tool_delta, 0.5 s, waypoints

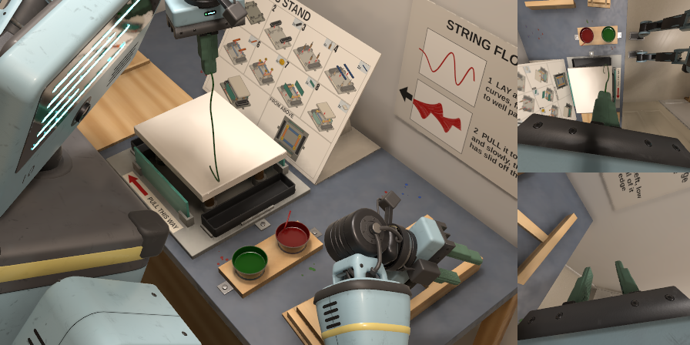R 314 839 656, 86 50 13, 49 -87 8, 42. L -84 623 897, 0 100 0, -93 0 -37, 0. Base. Camera 995, 0 69 72, 100 1 0

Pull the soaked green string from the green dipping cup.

R500500500 L453503501500500474500
